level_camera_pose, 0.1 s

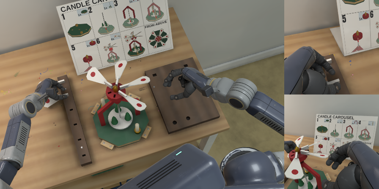R 84 1041 523, -67 74 -12, -32 -14 94, 29, tips 15 25 124, 24 69 125, 6 69 125, -10 40 66, -21 39 59. L -313 1266 627, 53 83 18, 32 0 -95, 8, tips 15 -30 125, 15 -63 126, 6 -43 74, -10 -40 66, -21 -39 60. Base. Camera 1307, -1 90 44, 100 1 0
R521760381433574488468486594029t500500500i500500500m500500500r500500500l500500500 L422817407553583518532500405008t500500500i500500500m500500500r500500500l500500500 B500500500

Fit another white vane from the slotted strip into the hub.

R521760381433574488468486594030l500500499
